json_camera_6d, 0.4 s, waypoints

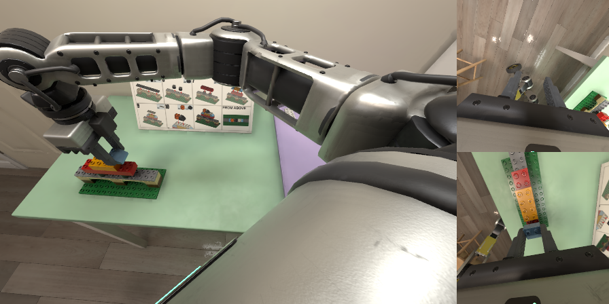R -264 4 393, 0 60 80, 8 -80 60, 30. L -463 275 153, 0 60 80, -15 -79 60, 46. Base. Head -37 53. Camera 459, 0 -61 -80
{"right": {"position": [-0.264, 0.004, 0.393], "rotation": [-0.997, -0.062, 0.049, 0.079, -0.799, 0.596], "gripper": 0.030}, "left": {"position": [-0.463, 0.275, 0.153], "rotation": [-0.989, 0.114, -0.091, -0.146, -0.789, 0.597], "gripper": 0.046}, "base": [0.000, 0.000, 0.000], "head": [-0.650, 0.920]}

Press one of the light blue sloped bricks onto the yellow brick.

{"right": {"position": [-0.265, 0.007, 0.397], "rotation": [-0.997, -0.060, 0.041, 0.072, -0.799, 0.597], "gripper": 0.001}, "left": {"position": [-0.463, 0.275, 0.153], "rotation": [-0.989, 0.115, -0.091, -0.147, -0.789, 0.597], "gripper": 0.046}, "base": [0.000, 0.000, 0.000], "head": [-0.649, 0.920]}
